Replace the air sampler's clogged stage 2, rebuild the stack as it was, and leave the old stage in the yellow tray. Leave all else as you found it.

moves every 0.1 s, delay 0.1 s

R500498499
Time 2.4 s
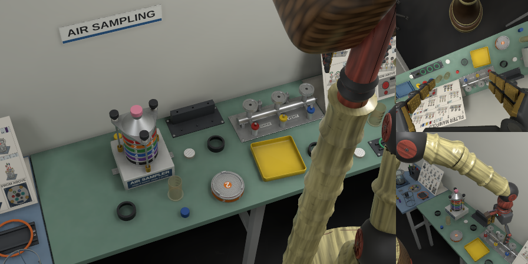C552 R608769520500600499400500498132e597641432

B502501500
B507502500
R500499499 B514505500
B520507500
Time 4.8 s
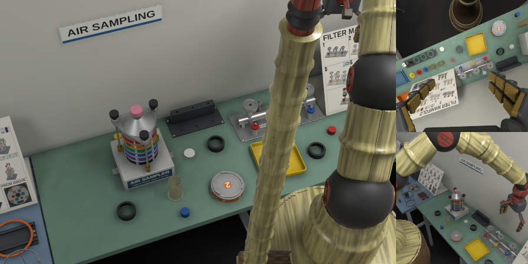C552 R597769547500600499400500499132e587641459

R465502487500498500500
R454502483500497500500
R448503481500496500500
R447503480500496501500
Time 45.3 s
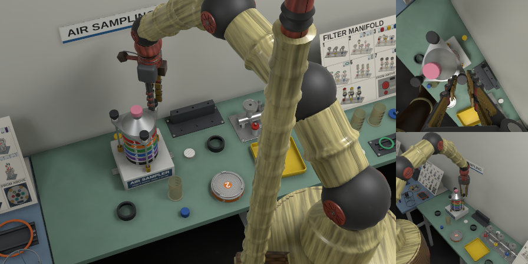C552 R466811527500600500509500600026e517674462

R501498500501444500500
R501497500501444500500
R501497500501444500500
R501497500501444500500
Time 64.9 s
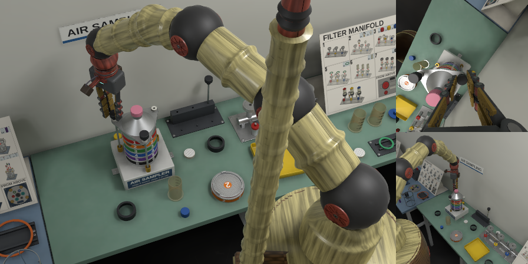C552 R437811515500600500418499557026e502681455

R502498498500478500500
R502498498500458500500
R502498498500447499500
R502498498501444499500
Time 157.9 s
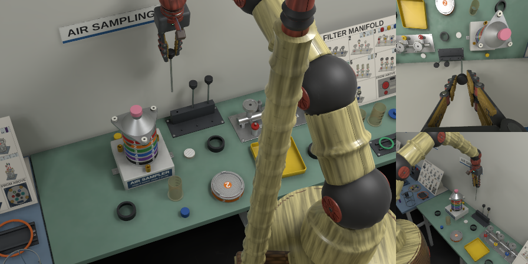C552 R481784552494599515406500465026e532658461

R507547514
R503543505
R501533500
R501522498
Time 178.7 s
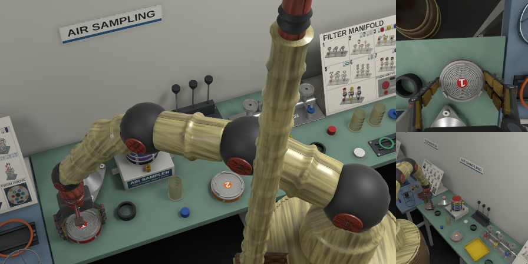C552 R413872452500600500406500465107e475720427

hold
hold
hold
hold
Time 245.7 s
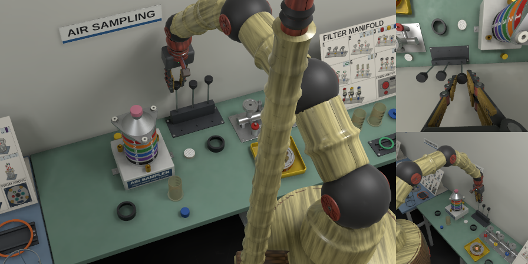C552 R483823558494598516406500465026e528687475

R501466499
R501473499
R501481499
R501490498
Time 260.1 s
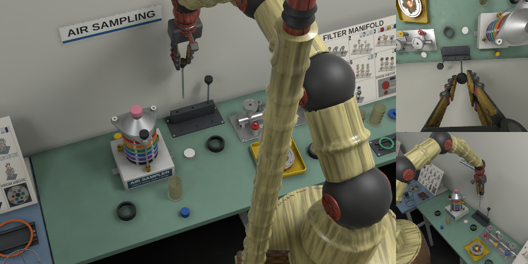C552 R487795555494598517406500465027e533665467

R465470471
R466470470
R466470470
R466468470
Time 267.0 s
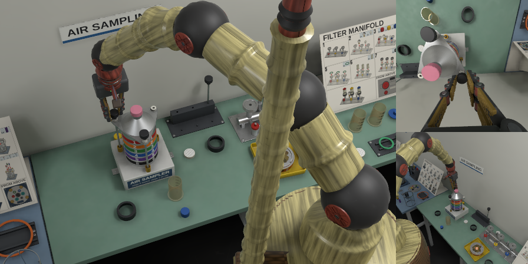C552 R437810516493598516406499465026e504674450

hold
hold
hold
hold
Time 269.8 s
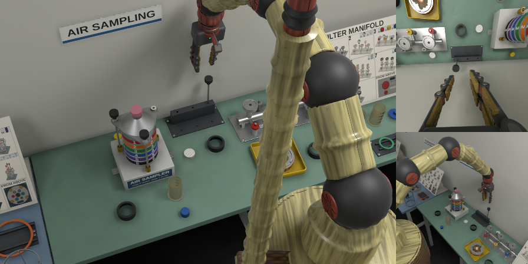C552 R507808566493599516406499465043e542673475

R509543504
R503536500
R501525498
R501515498
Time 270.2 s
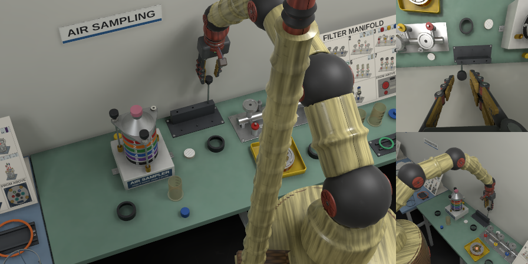C552 R510827568494599516406500465043e542688482

R501505499
hold
hold
R501498498500500500476
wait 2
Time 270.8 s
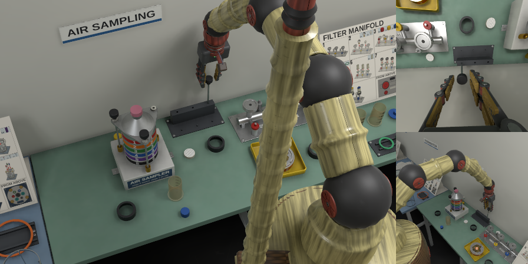C552 R510829568494599516406500465043e542689482

R501498499
hold
hold
hold
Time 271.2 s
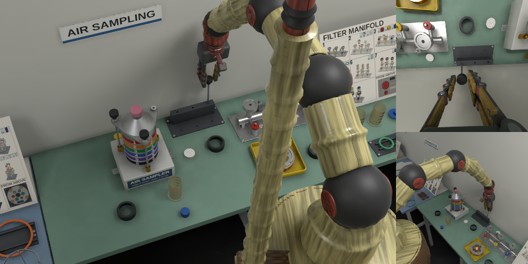C552 R510829568494599516406500465029e542689482

hold
hold
hold
R501498499500500500490
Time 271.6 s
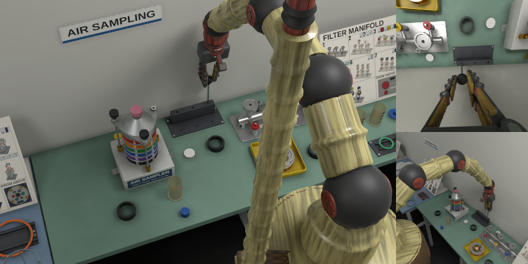C552 R510829568494599516406500465026e542689482

hold
hold
hold
hold
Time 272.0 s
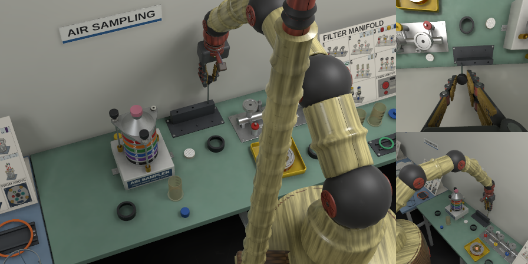C552 R510829568494599516406500465026e542689482

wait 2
R501497498
R501495497
R501490498
R501484498
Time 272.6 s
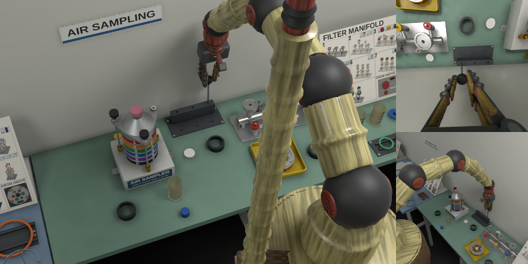C552 R510828568494599516406500465026e542689482

R501475499
R501468499
R502464499
R502465499
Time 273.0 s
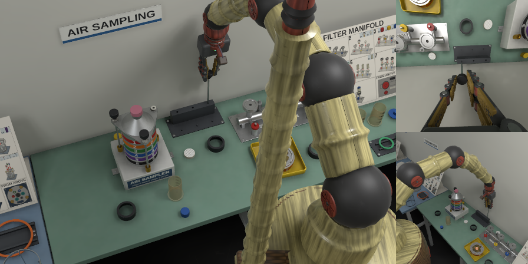C552 R510820568494598516406500465026e543682480

R501472499
R501482498
R501491499
hold
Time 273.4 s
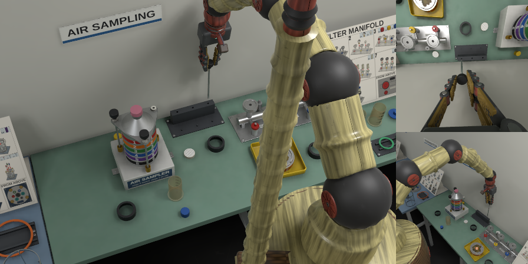C552 R510809568494599516406500465026e544675477

R501498499
hold
R500496497
R496491493
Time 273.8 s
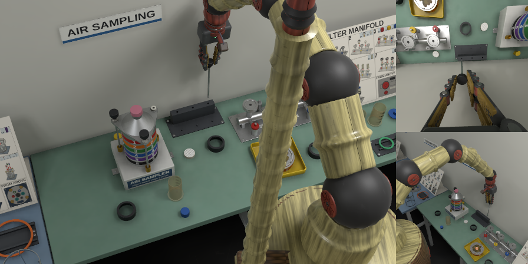C552 R510808568494599516406500465026e544675477

R490485488
R482475481
R476469475500500500500
R473464472
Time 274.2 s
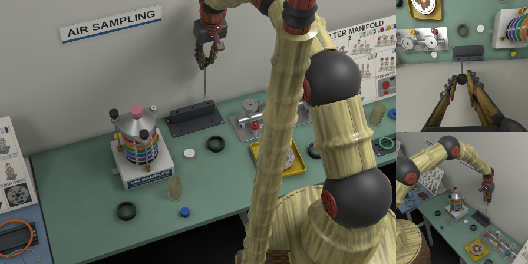C552 R505802563494598517406500465026e541667471

R472464470500500500500
R472463471
R473464472
R472464472
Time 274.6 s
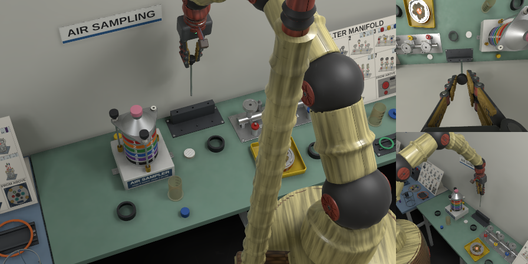C552 R494789552494598517406501465026e538658463

R472463471
R472463471
R472463471
R473465471
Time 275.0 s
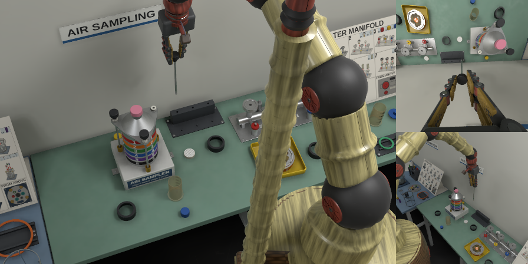C552 R482774540494598517406501465026e534648453

R474466473
R478471477
R482478481
R488492486500500501500
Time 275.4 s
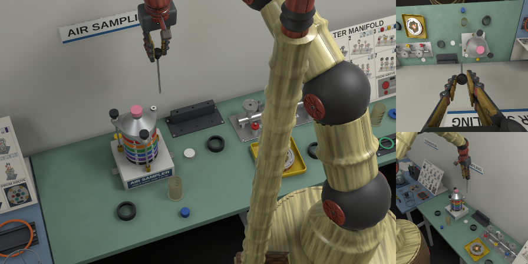C552 R471761530494598517406501465026e532642444

R493504491
R498511495
R500510498
R501506499
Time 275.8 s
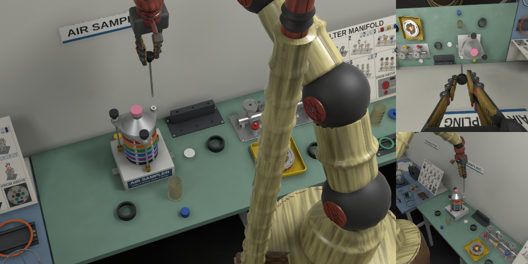C552 R467762526494598517406500466026e530641442

hold
R502498498
hold
hold
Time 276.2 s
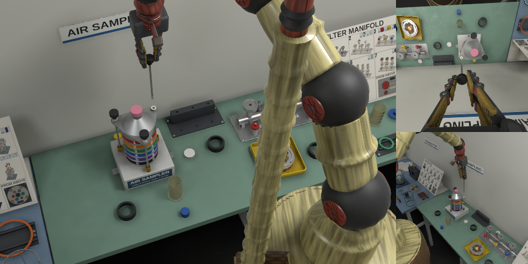C552 R467764526493598517406500465026e530642442

hold
hold
hold
hold
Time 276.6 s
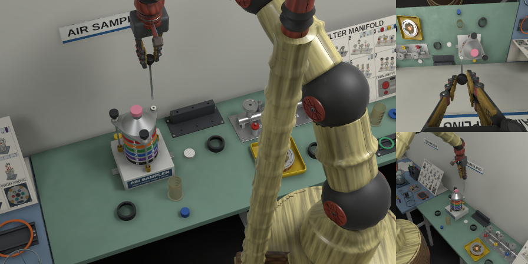C552 R467764526494598517406500465026e530642443

R501504498
R501511498
R502516499
R502516500
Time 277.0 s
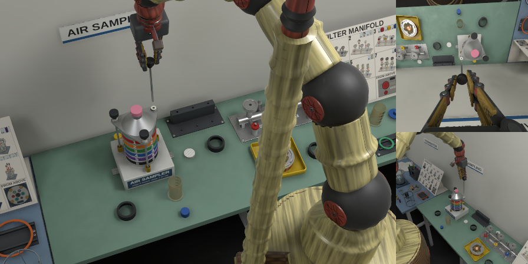C552 R467768526494598517406500465026e529643443

R501513499
R501509498
R501506498
R502506498
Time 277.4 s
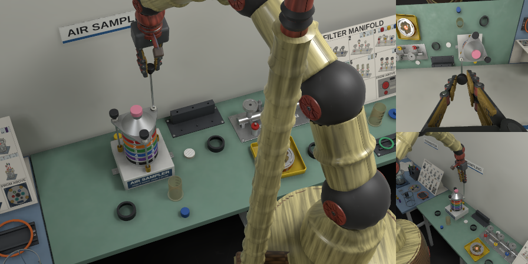C552 R467773526494598517406500465026e528646445

R502506498
R502505499
R501502499
hold
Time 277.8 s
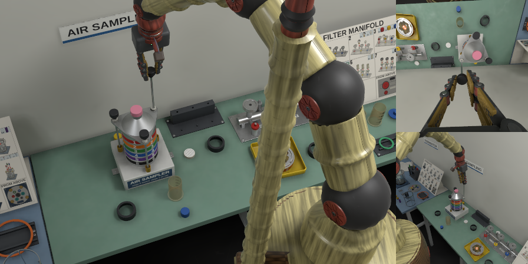C552 R467777526494598517406500465026e527647446

Re494503507
hold
hold
R502507499
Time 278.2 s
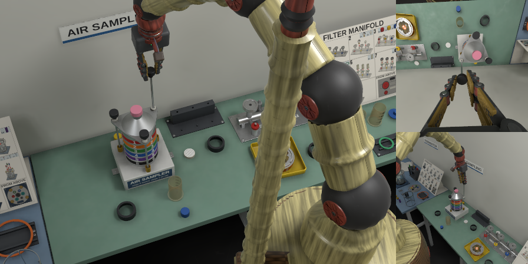C552 R467776526494598517406500465026e527647446

R502516499
R502528499
R501533499
R501538499
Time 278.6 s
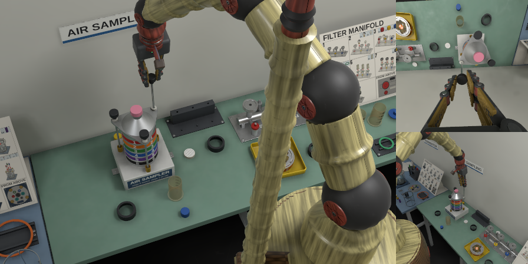C552 R467785526494598517406500465026e525651449

R501537499
R502534498
R502528498
R501519499
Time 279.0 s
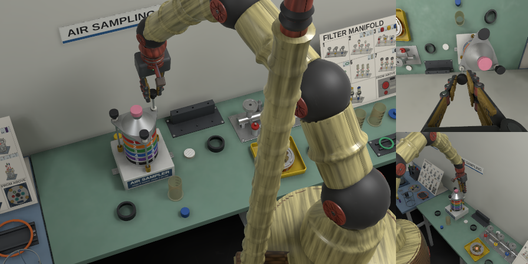C552 R467801526494598517406500466026e521660453

R502513499
R501508499
R501507499
R501507498
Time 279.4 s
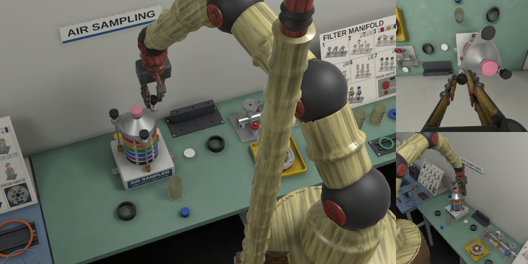C552 R467807526493598517406500465026e520664455

R502507498
hold
R501499499
hold
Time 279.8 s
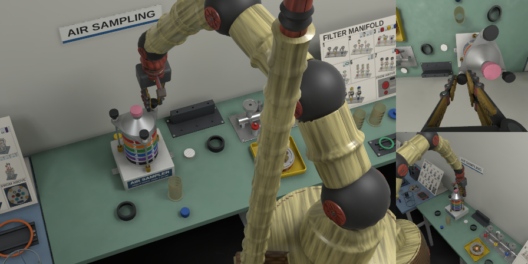C552 R467811526494598517406500465026e519666456

hold
R501497499500500500513
hold
hold
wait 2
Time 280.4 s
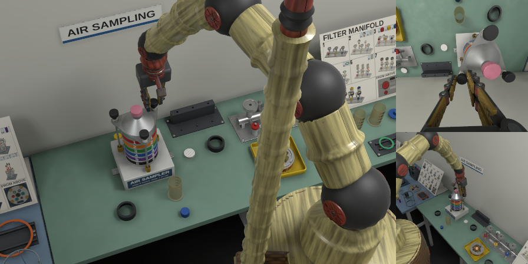C552 R467810526494598517406500465031e519666456

hold
hold
hold
R502498499498498499500
R501498500496496498500
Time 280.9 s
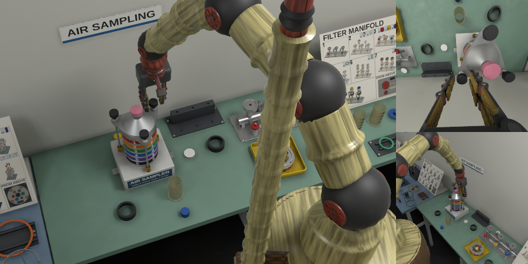C552 R467810526494599516406500465039e519666457

R501498501494493497500
R501499500492490497500
R500498500492490497500
R501498499493492497500
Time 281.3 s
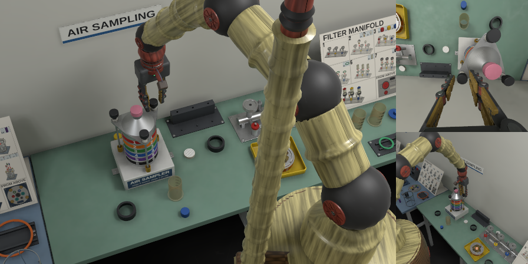C552 R467810527497600507411500455039e518669459

R501498499496494497500
R501498499497494498500
R501498498499485499500
R501498499500476500500
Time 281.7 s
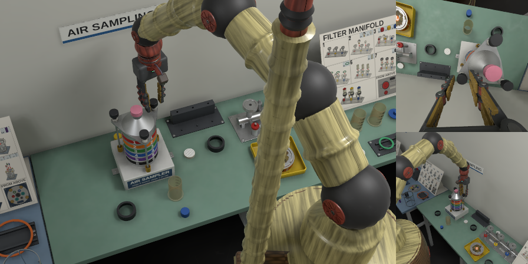C552 R467810527500600500416500446039e517673462

R501497499500481500500
R501498499500492500500
hold
R501498499500500500479
